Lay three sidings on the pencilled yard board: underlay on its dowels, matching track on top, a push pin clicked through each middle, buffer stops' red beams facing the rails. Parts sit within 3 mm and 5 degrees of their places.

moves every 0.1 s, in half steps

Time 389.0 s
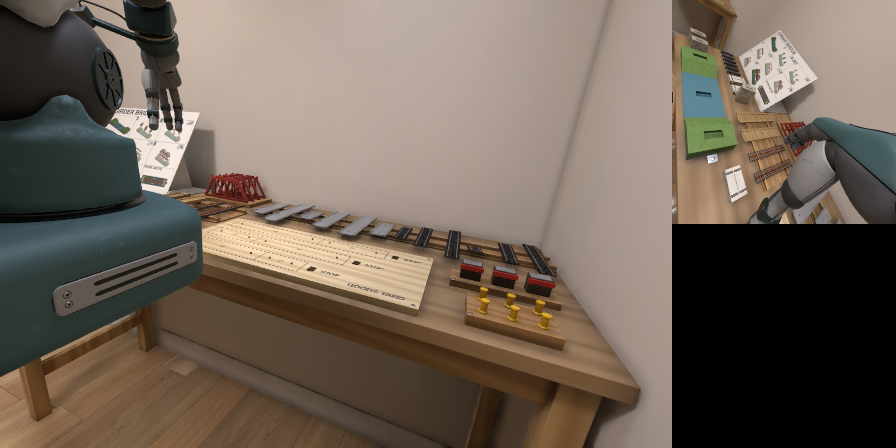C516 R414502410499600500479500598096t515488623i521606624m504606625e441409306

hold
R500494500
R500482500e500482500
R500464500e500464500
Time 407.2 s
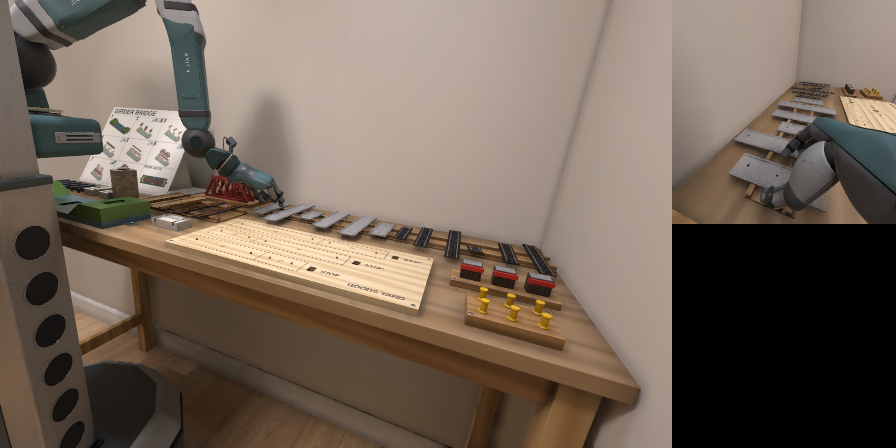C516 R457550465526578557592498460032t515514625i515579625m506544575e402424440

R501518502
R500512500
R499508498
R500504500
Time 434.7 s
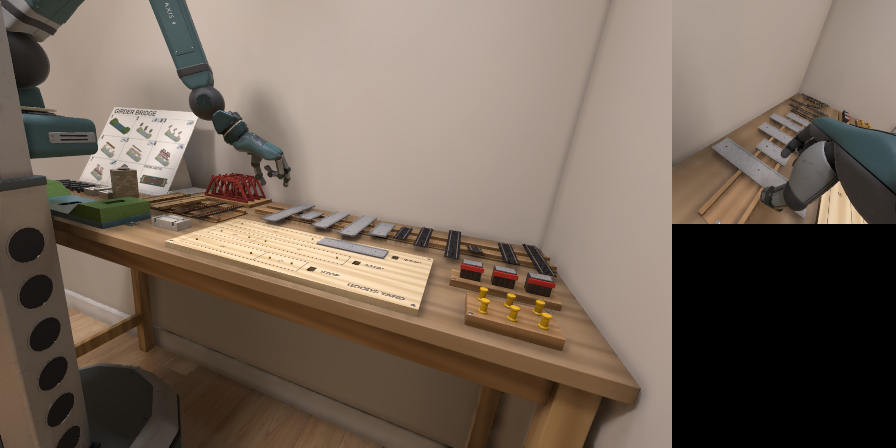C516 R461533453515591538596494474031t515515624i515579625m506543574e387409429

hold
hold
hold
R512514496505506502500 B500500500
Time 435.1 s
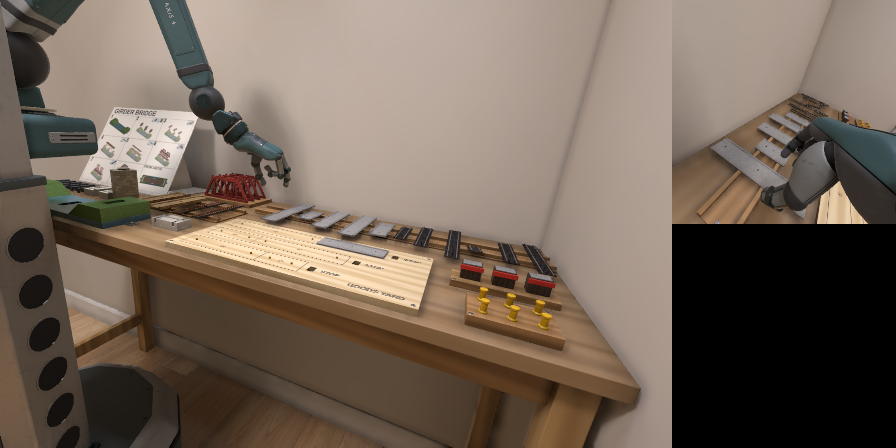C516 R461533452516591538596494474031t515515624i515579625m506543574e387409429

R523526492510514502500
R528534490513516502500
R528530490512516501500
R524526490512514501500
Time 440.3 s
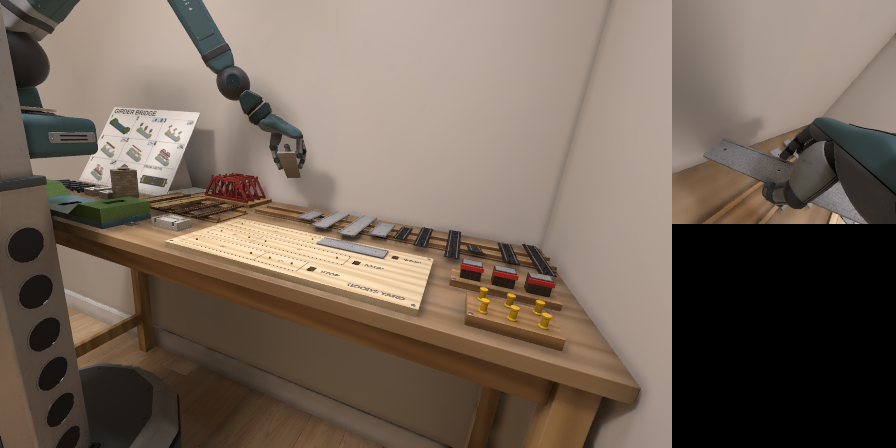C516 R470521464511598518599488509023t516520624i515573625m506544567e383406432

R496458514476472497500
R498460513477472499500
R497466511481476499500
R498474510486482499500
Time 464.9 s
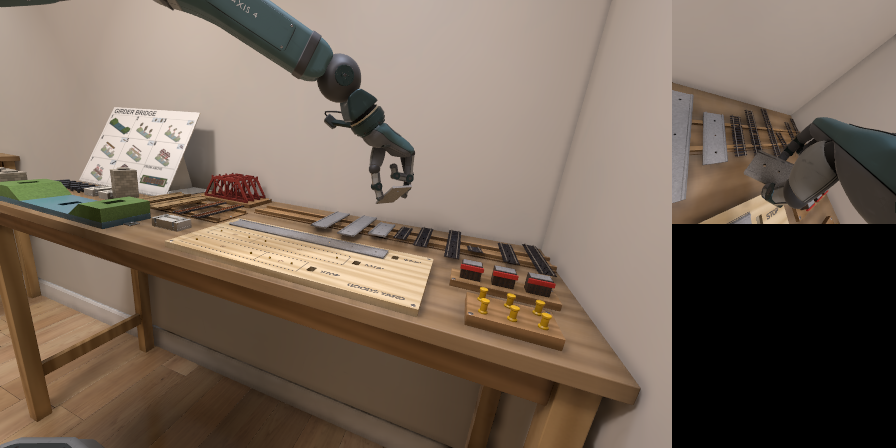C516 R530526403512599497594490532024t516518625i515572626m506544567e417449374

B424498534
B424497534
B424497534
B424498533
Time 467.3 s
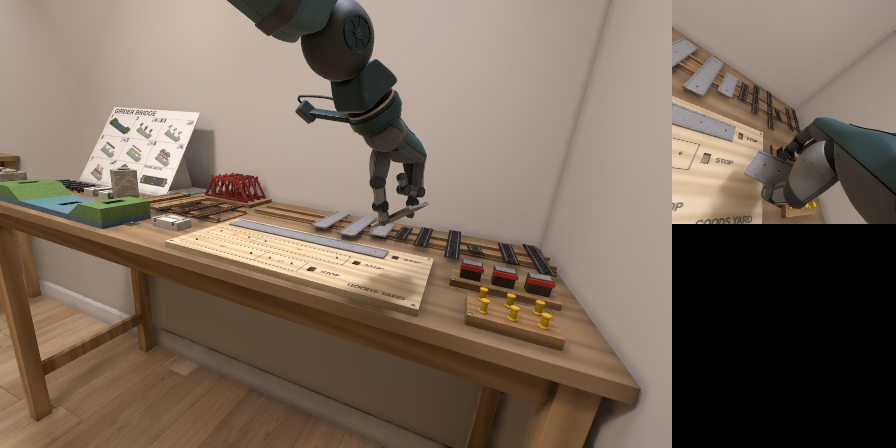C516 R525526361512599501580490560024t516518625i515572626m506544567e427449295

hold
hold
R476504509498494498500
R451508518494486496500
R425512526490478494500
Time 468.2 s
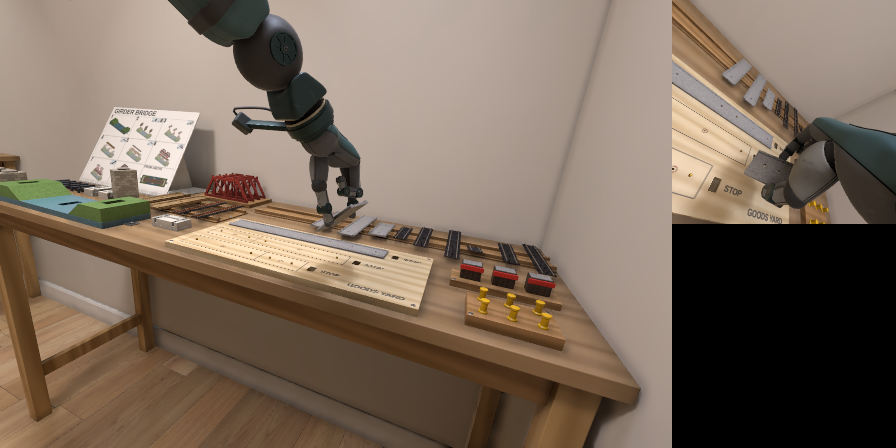C516 R502530368519598494563493578024t516518625i515572626m506544567e417435299

R399516523488470493500
R405516519488472493500
R413516514490474494500
R432514509492480496500
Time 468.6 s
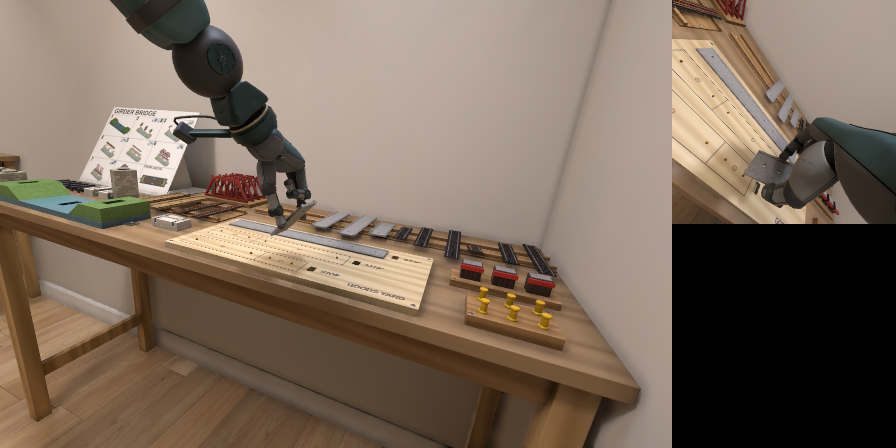C516 R483533371526596491545496589024t516518625i515572626m506544567e409428301

R452508506494486498500
R474504505t501505499i500496499m500500501
hold
R498500502500500500500
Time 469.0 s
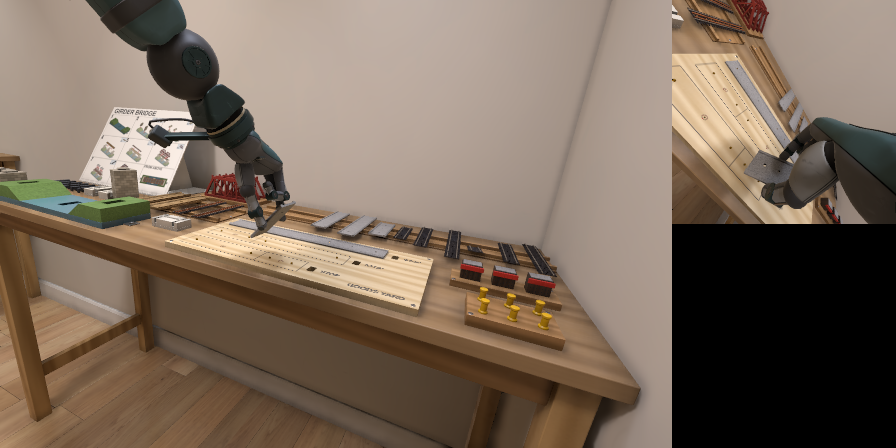C516 R476535372528595490540498592024t516519624i515572625m506544568e407426302

hold
hold
hold
hold
R500516506500498500500
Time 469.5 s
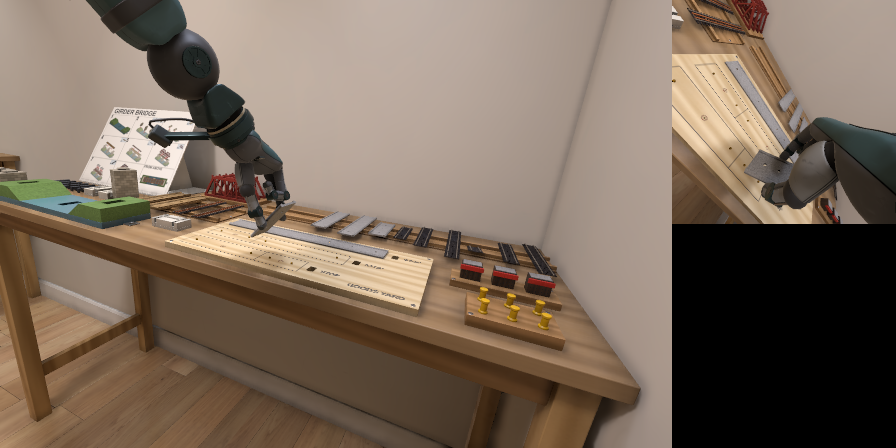C516 R476534372528595490539498592024t516519624i515572625m506544568e407426302

R503530512498498500500
R503538514498496500500
R503536512
R504538506500498498500
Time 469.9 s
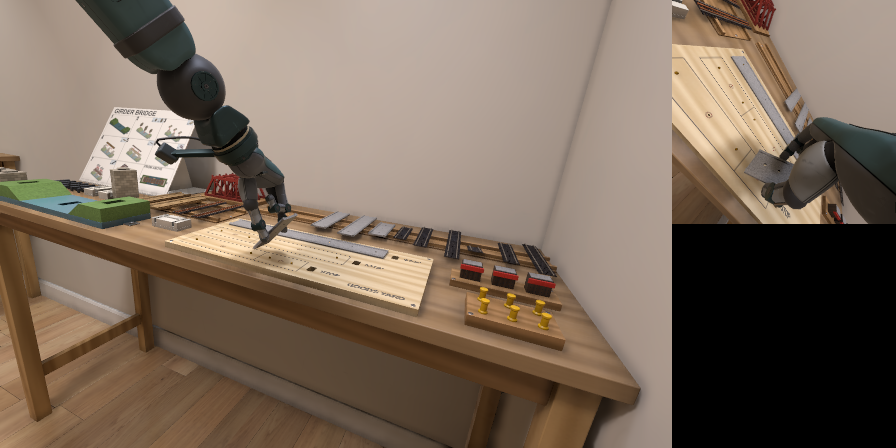C516 R477541374529595489538499593024t516519624i515572625m506544568e409432305

R508540502
R510534498500498498500
R508524498
R504516498500498498500
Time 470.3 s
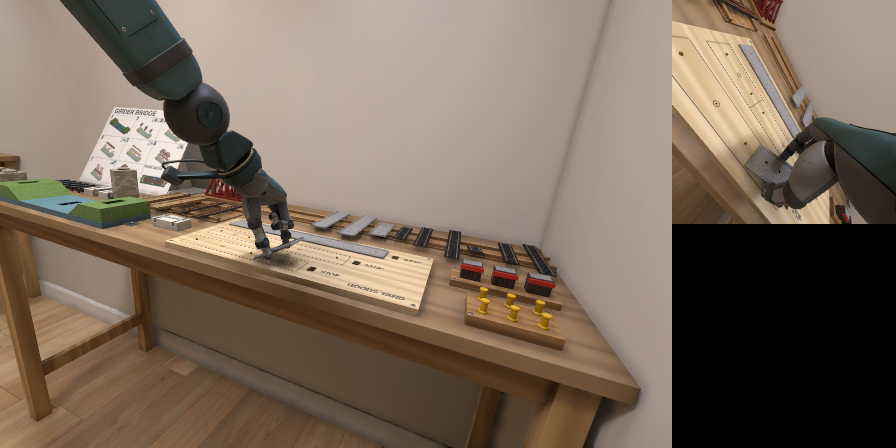C516 R479548374530595489537499593024t516519624i515572625m506544568e411437306

R504510498
hold
hold
hold
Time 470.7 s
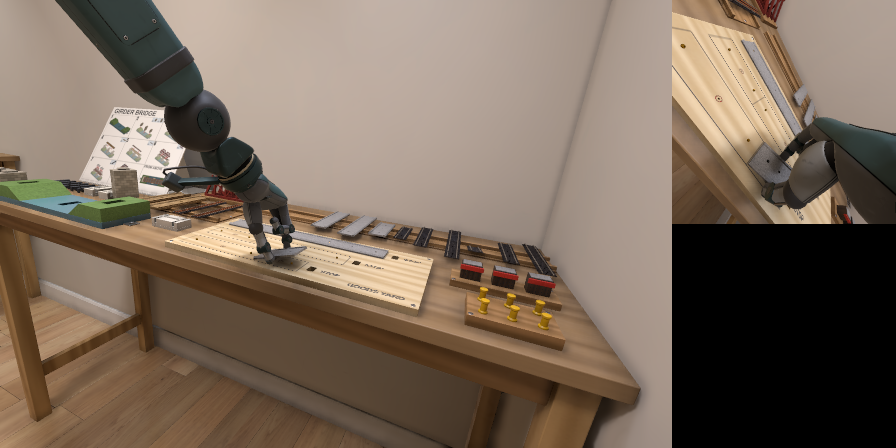C516 R479550374531595489536499593024t516519624i515572625m506544568e412438307

Rt499505500
R500500500
hold
hold
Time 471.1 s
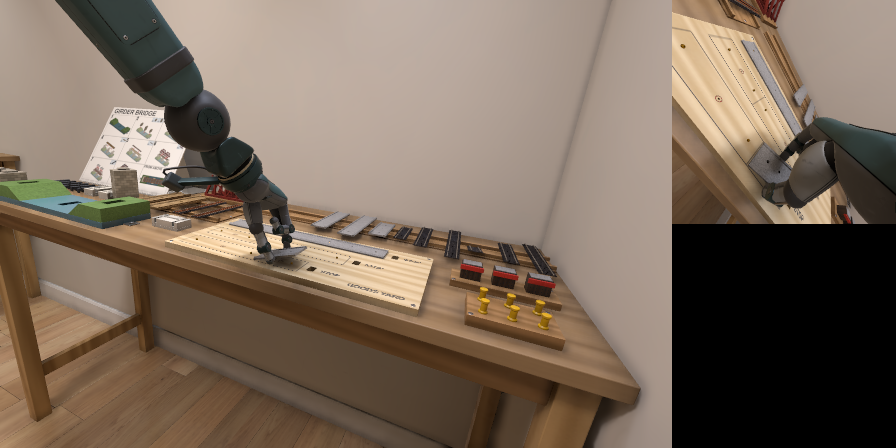C516 R479550374531595489536499593024t516519625i515572625m506544568e412438307

R500502500500500500500
R500504498
R500506498
R500506498
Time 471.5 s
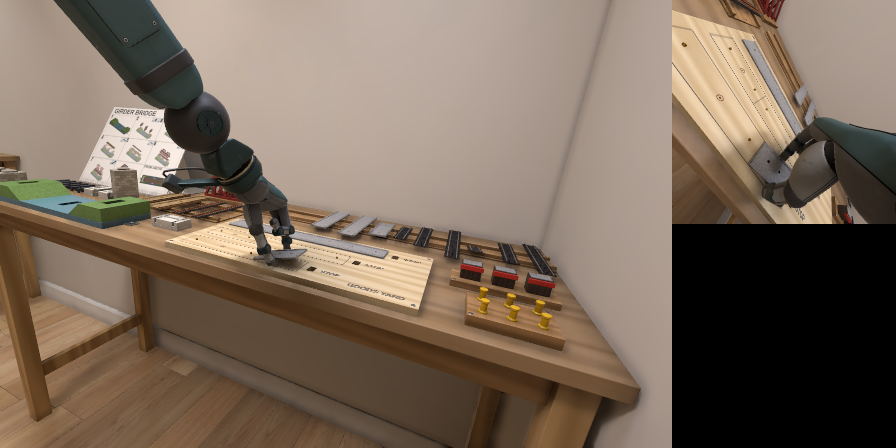C516 R479550374531595489536499593024t516519625i515572625m506544568e412438307

hold
Rt500503499i500497499
Rt500501500i500499500
Rt500499500i500501500
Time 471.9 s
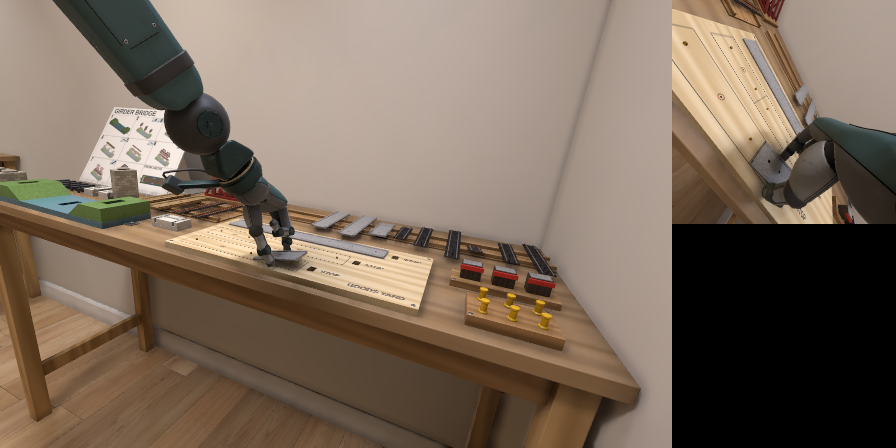C516 R479551374531595489537499593024t515519625i515572625m506544568e412438307

Rt500496500i500503500
Rt500494500i500505500
Ri500506500m500500503
Ri500504500m500500504
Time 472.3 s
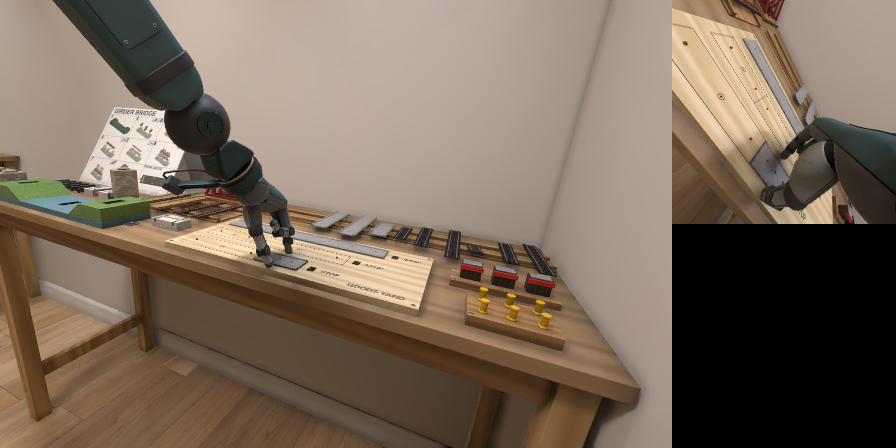C516 R479551374531595489537499593031t515515625i515577625m506544569e412438307

Rm500500505
hold
hold
R498486500m500500501
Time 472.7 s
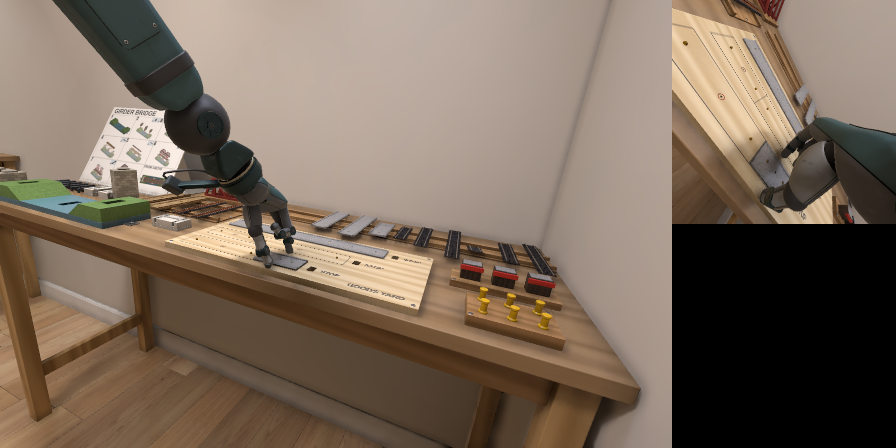C516 R479551374531595489536499593033t515513625i515579625m506544573e412438307

R498472500
R496460494504506504500t500501500
R491456488508514508500t500502500
R487464481513520511500
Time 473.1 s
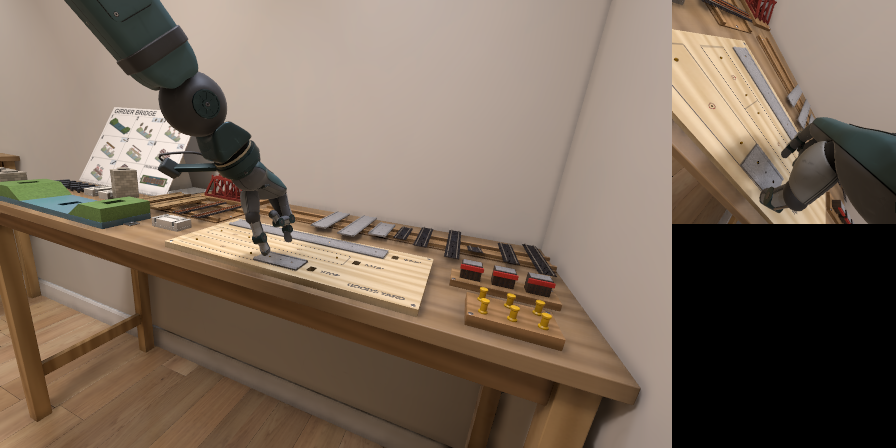C516 R478544373528596490541497591033t515513625i515579625m506544574e410433304

R485476477515524513500
R485484475517526515500
R483486475517528515500
R483486475517528515500
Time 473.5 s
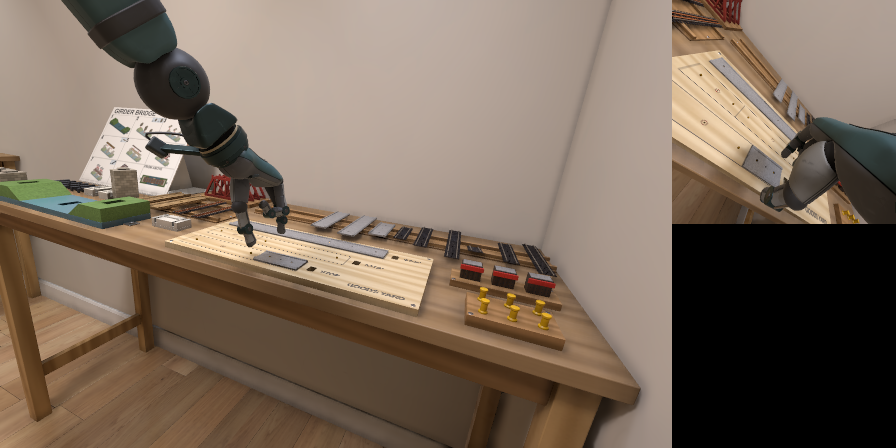C516 R474540368517599497557492582032t515514625i515579625m506544574e408426301

R483486475517526515500
R483488475517526515500
R481488473517528515500
R483486473517528515500
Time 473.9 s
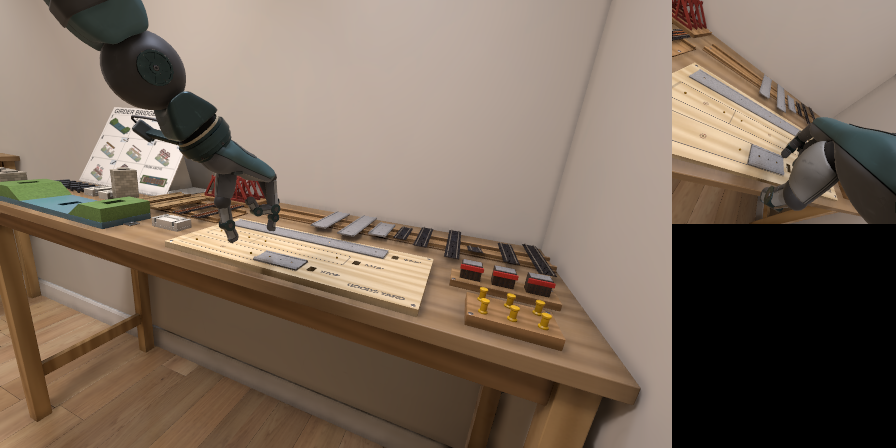C516 R470537363507599508573490568032t515514625i515579625m506544574e406421297

R483488473517526515500
R483488473517526515500
R481488473517526515500
R481488473517526515500
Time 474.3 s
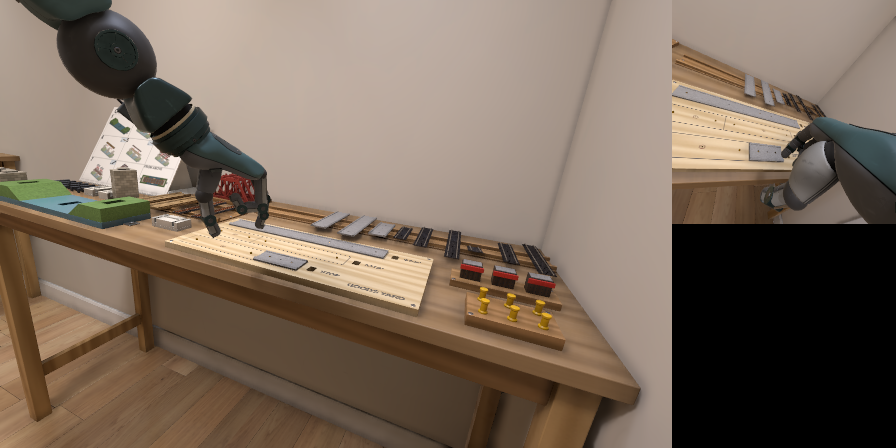C516 R466534358499598519586491551032t515514625i515579625m506544574e403417293

R481488475517526515500
R483490479515522513500
R487492483510518509500
R494496490506510506500
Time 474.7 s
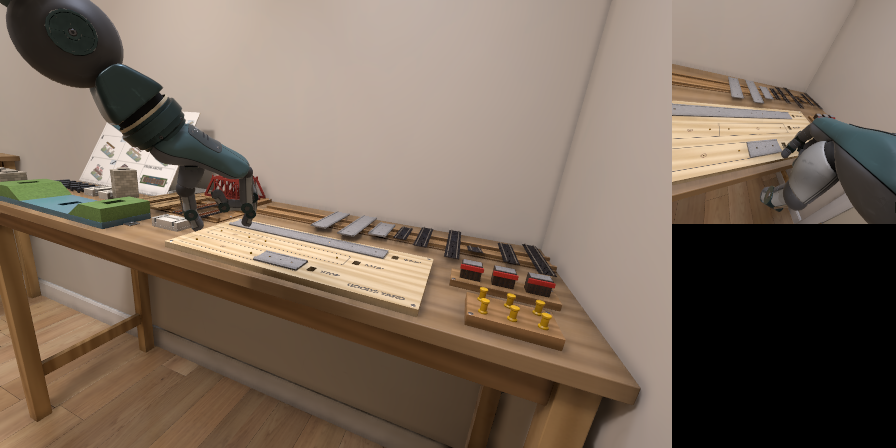C516 R462532354494595530593495536032t515514625i515579625m506544574e401413290

hold
hold
hold
B502500499
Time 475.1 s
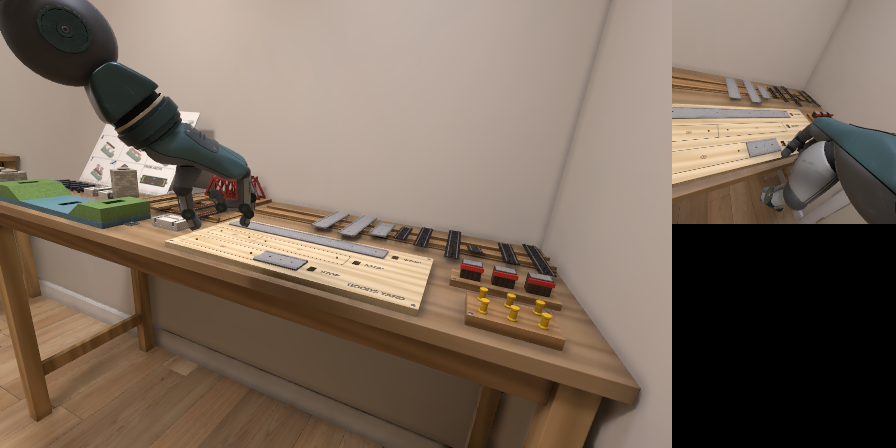C516 R462532354493595531594495534032t515514625i515579625m506544574e401413290

B506500497
R500500500 B513500494
B520500493
B527500494
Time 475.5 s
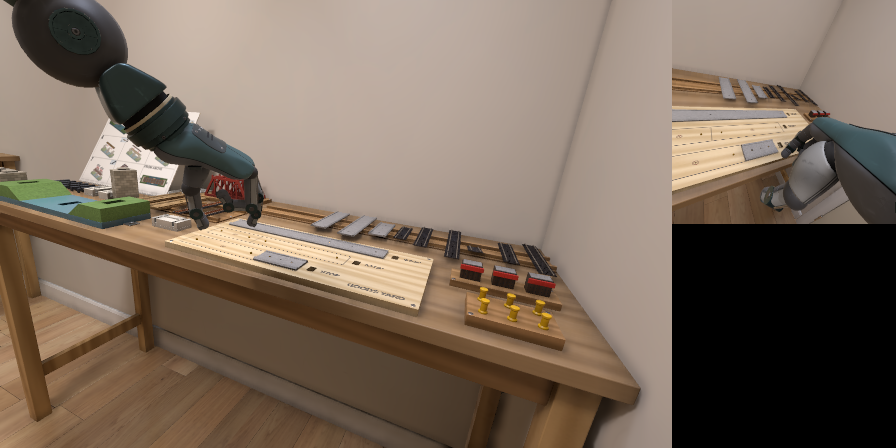C516 R464532355495595532595495530032t515514625i515579625m506544574e401413293

B534500493
B541501490
B547501487
B552501482
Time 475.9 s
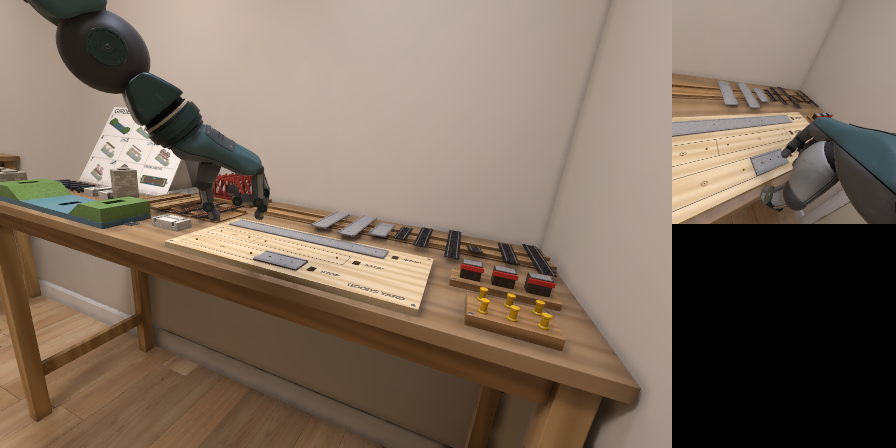C516 R464532366497595532597495525032t515514625i515579625m506544574e398413306

B556500477
B561500474
R502500500 B565500471
B569500468
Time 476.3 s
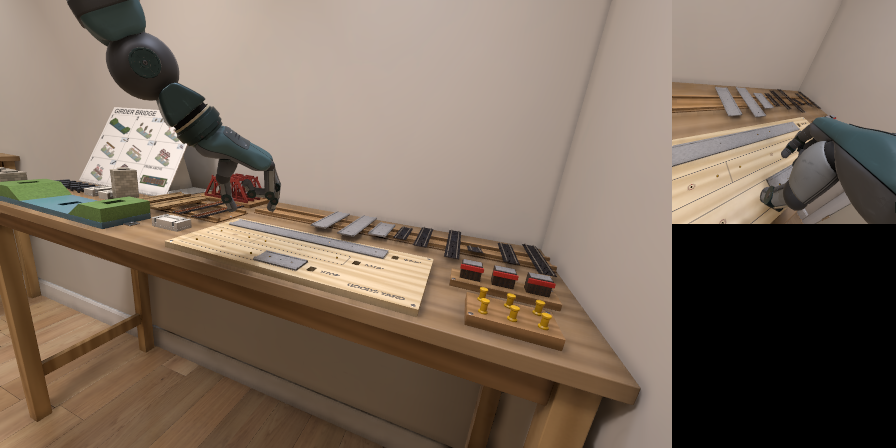C516 R466532381499595532598495517032t515514625i515579625m506544574e395413327

R500502500 B571500464
B574499461
B575499458
B576499458
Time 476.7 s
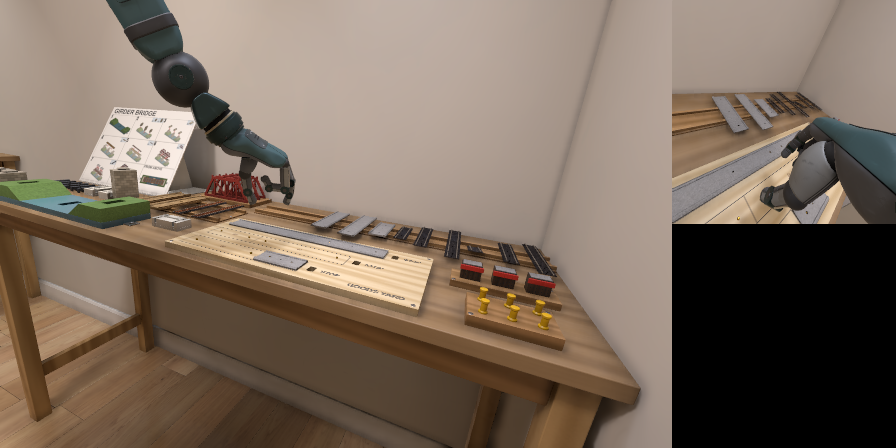C516 R471532399503595532600495506032t515514625i515579625m506544574e394413352

B576498459
B576498458
R502500499 B575498459
B573498461
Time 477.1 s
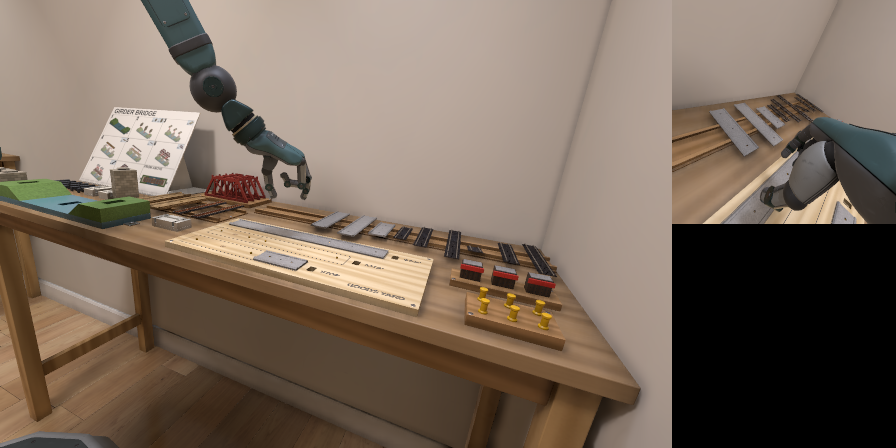C516 R478532415506595531600495495032t515514625i515579625m506544574e396413377

B570498462
B567498464
B564498466
B560499468
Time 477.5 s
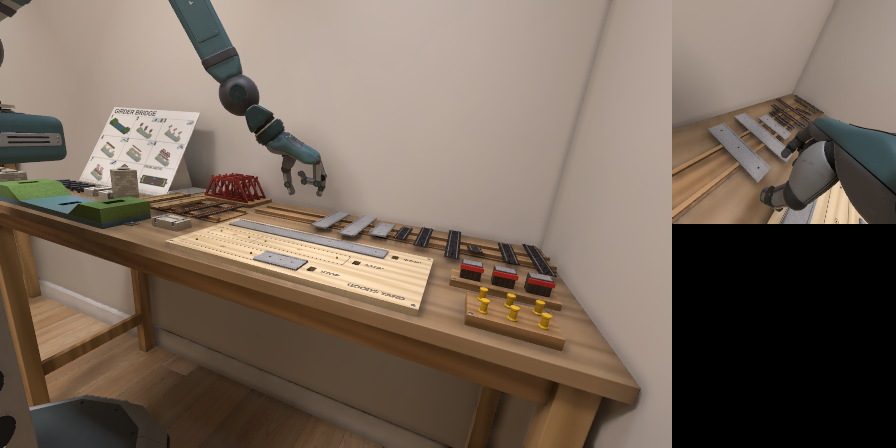C516 R485532428510595530599495484032t515514625i515579625m506544574e401413399

B555499472
B549499474
R499498498 B543499476
B537499480
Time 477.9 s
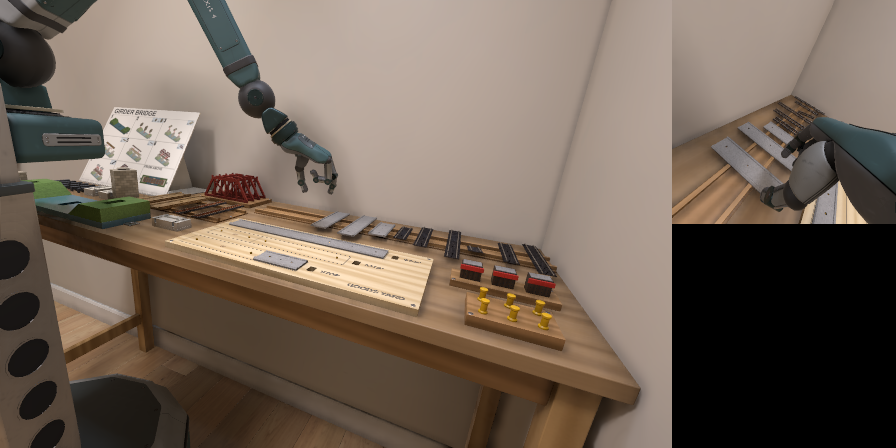C516 R491532437512595530597495477032t515514625i515579625m506544574e405413416

B531500484
R500500500 B524500488
B517500491
B509500494
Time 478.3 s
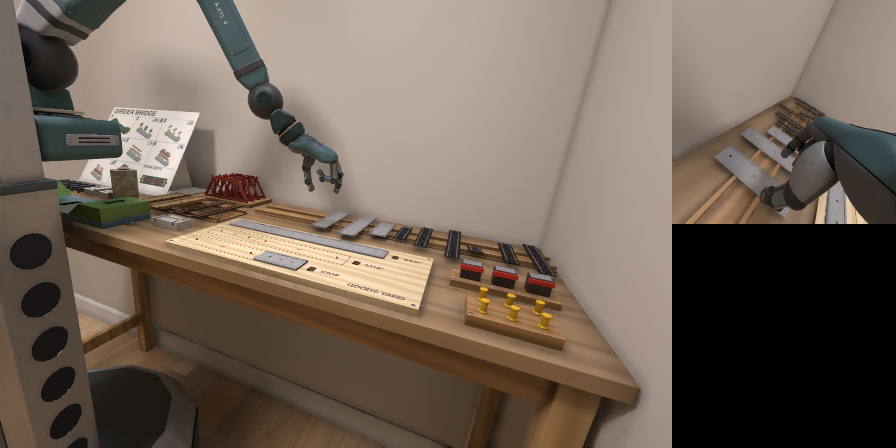C516 R495532442513595529596495474032t515514625i515579625m506544574e408413424

hold
hold
hold
hold
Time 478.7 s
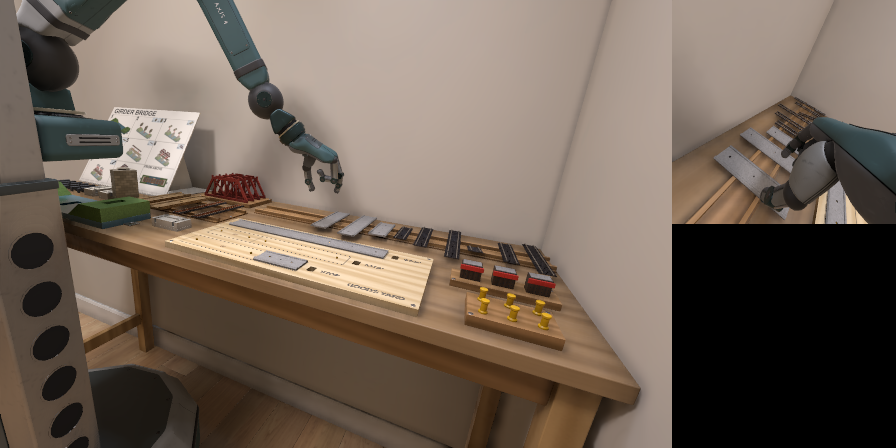C516 R495532441513595529596495474032t515514625i515579625m506544574e408413424

R507514499506506501500 B500500500
R515528496511512501500
R518534494513516500500
R516530495511514501500
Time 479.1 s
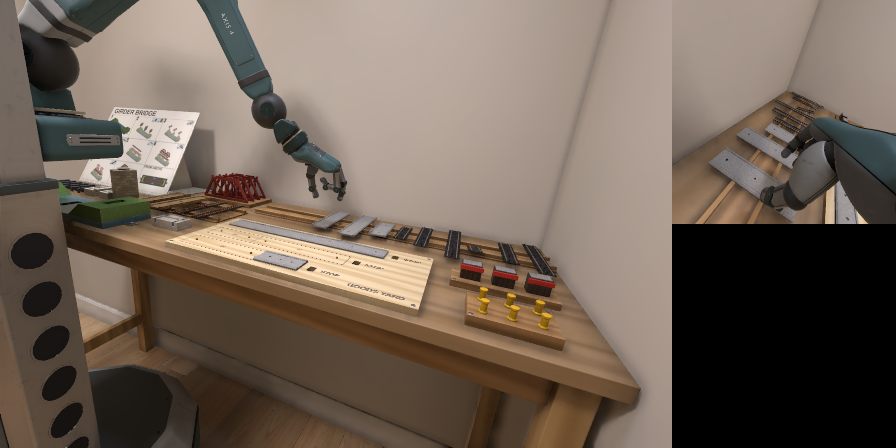C516 R498537441515593535594498466032t515514625i515579625m506544574e412417424

R512524496510512500500
R510522497508510501500
R508514497506506501500
hold
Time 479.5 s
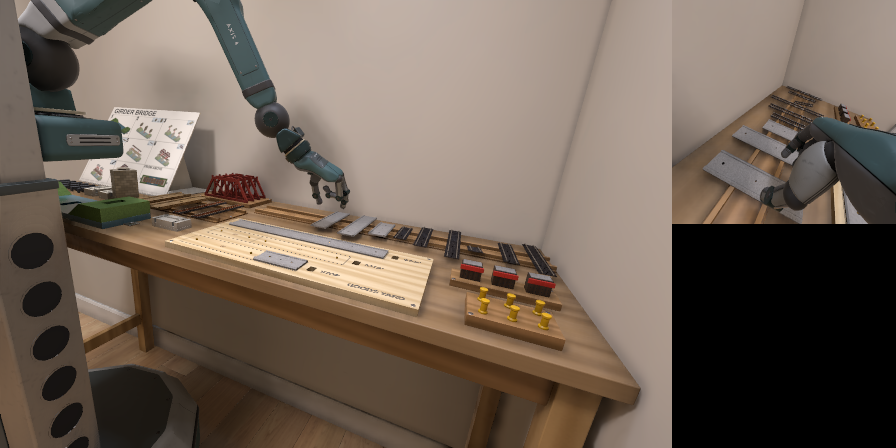C516 R500541440516591538592500460032t515514625i515579625m506544574e416420424

hold
hold
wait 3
R506524524504500495500
R509546544507498492500
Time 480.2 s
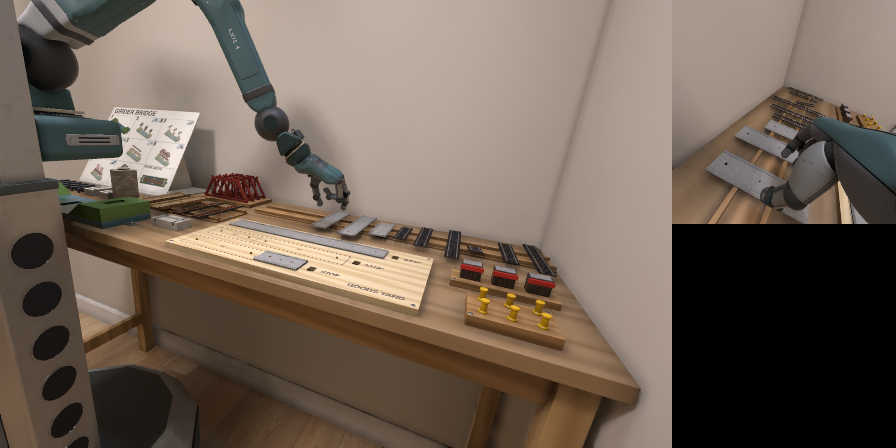C516 R500544443518590540592499461032t515515625i515579625m506544574e417422425

R508552539505498494500
R505538519
R501526507502500499500
R500518503
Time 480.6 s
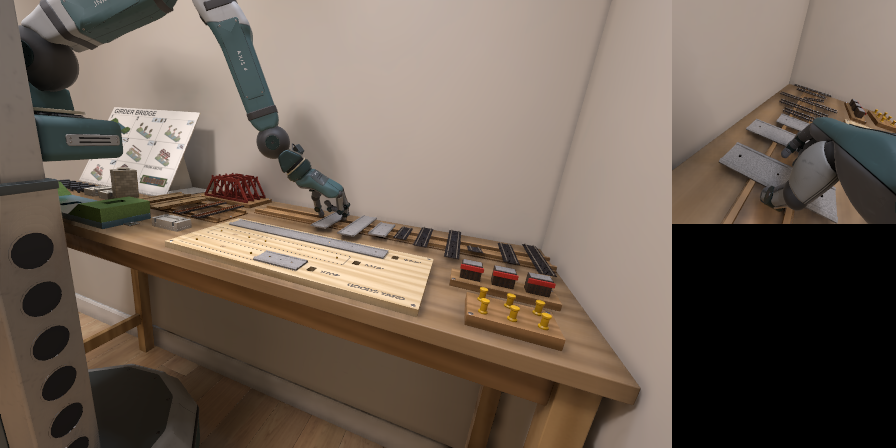C516 R501551447519589542592498461032t515515625i515579625m506544574e422429428

R500514500
R500508500
hold
R500502500
Rt500505500i501495500
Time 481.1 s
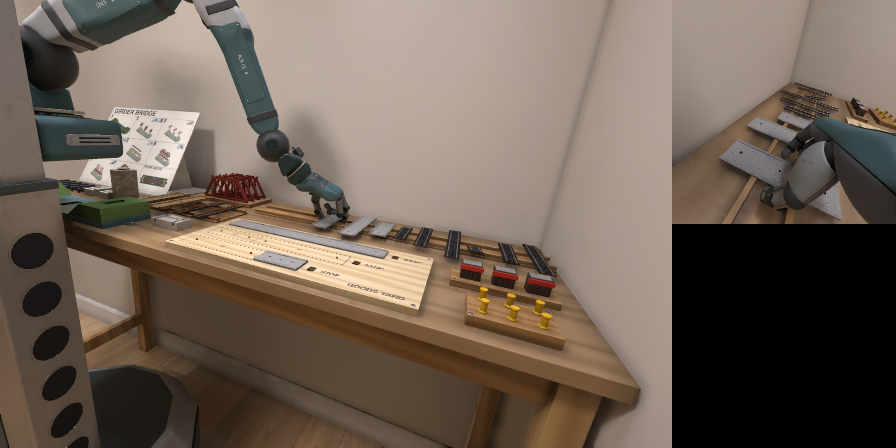C516 R501553448519589542592498461032t515515625i515579625m506544574e423430428

hold
Ri500495500
Rt499505500i500495500
hold
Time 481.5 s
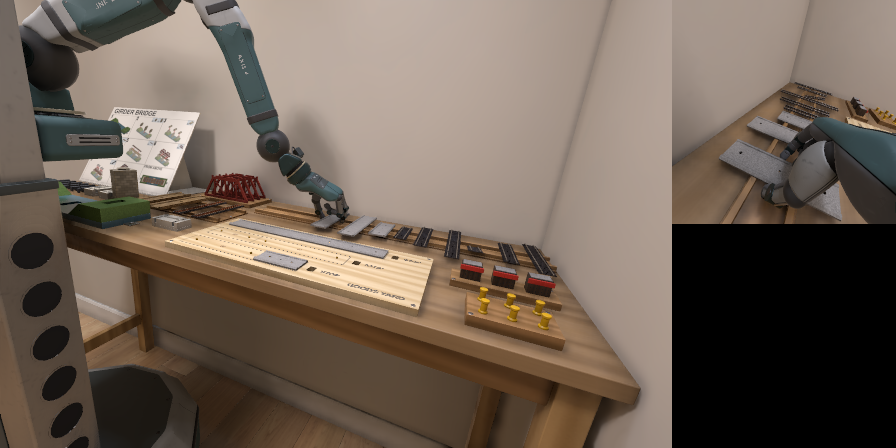C516 R501553448519589542592498461025t516518625i515573625m506544574e423430428

Rt499505500i500495500
Rt499504499i500497499
Rt500507499i501495499m500500497
hold
Rt500508499i501494500m500500497
Ri500494499m500500497
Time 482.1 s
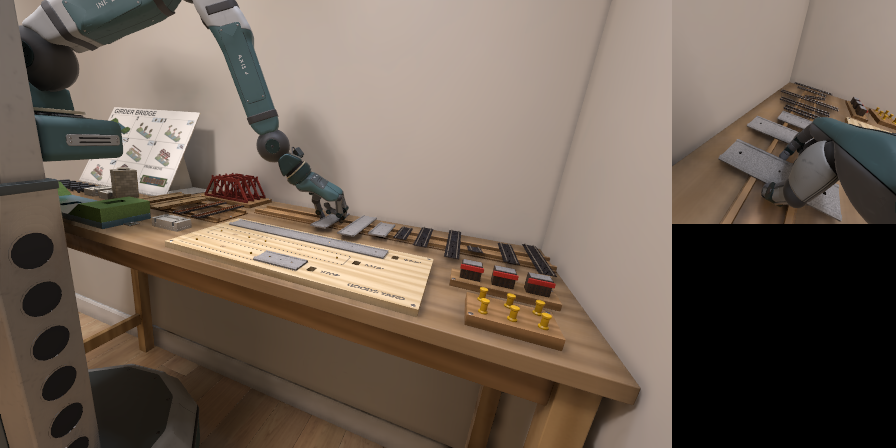C516 R501553448519589542592498461024t516519625i516572625m506544571e423430428

Rm500500497
Rm500500497
R500498500
R500486500m500500497
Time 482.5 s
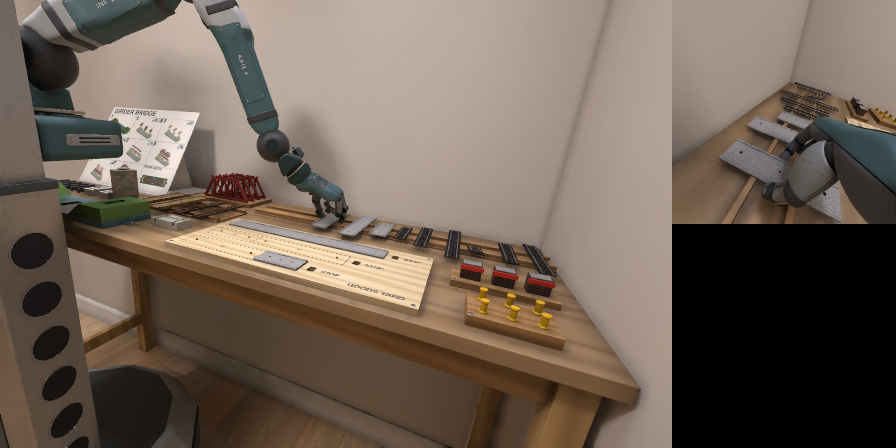C516 R501553448519589542592498461023t516519625i515572625m506544568e423430428

R500472500t500506499m500501498
R500450500497496500500t500505499i501496500
R498436501492492499500m500500501
R495436504484484499500
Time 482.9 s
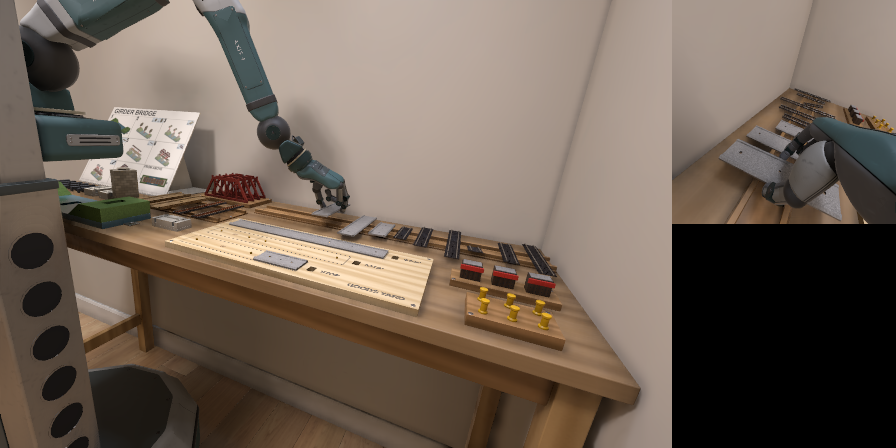C516 R501544447519590540593497464024t516520624i515573626m506544566e418424427

R494444505477476500500i500495499
R493452508474472500500
R493458508473470498500
R493462508473470498500
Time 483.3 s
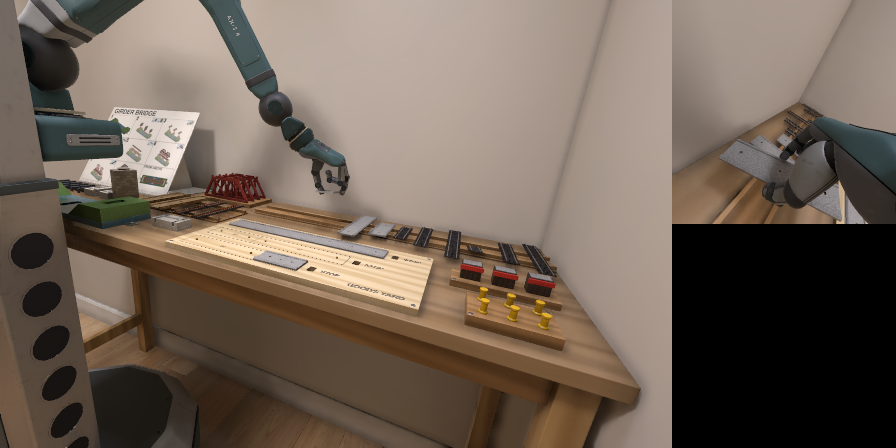C516 R499533448513595527598491483024t516519624i515573625m506544567e411416427

R495462509474470500500
R493462511474470500500
R492462509474470500500
R492462506476470498500
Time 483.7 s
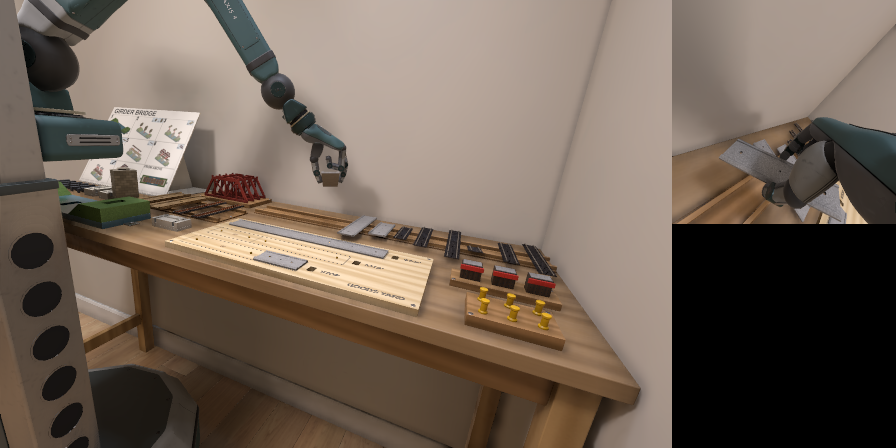C516 R498526449510599511599489506024t516519624i515573625m506544567e406412428

R492462506476472498500
R493468508479476499500
R495476506484482499500
R498488504492490499500
